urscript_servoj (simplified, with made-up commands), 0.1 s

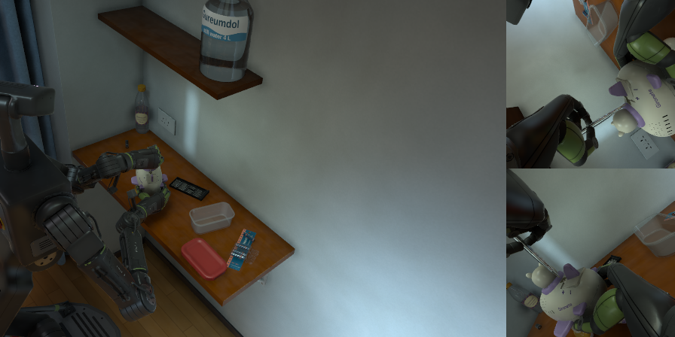R joints 20 30 -59 117 -32 -43 149, 463 18 81, 44 88 -19, 89 -45 -1, 73, tips 16 3 125, 21 92 126, 4 90 125, -12 85 121, -28 104 102. L joints 39 -1 -56 121 -35 -101 -43, 481 34 233, 72 67 -19, -66 74 12, 0, tips 18 -39 105, 19 -55 107, 7 -45 62, -10 -44 56, -22 -42 51. Torso joints 400. Base. Camera -292 -1062 1271, 61 49 -62, 71 -70 14
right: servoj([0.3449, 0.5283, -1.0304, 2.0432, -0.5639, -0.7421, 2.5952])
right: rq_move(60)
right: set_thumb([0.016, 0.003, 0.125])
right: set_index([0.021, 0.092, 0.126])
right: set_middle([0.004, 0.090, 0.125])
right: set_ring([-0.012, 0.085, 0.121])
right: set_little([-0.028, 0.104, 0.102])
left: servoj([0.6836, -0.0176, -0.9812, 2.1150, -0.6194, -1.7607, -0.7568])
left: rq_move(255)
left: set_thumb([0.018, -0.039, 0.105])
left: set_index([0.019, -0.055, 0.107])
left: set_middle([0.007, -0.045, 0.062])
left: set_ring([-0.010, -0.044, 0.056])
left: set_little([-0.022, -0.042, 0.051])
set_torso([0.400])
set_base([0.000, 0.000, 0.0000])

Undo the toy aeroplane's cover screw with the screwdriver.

right: servoj([0.3466, 0.5273, -1.0315, 2.0449, -0.5640, -0.7451, 2.5921])
right: rq_move(100)
right: set_thumb([0.019, 0.057, 0.112])
right: set_index([0.020, 0.056, 0.121])
right: set_middle([0.006, 0.070, 0.122])
right: set_little([-0.028, 0.105, 0.101])
left: servoj([0.6570, 0.1674, -0.8818, 2.2879, -0.2603, -1.5414, -0.8319])
left: rq_move(254)
left: set_thumb([0.021, -0.058, 0.095])
left: set_index([0.025, -0.032, 0.086])
left: set_middle([0.007, -0.046, 0.061])
left: set_ring([-0.010, -0.044, 0.055])
left: set_little([-0.022, -0.043, 0.049])
set_base([0.000, 0.000, -0.0001])
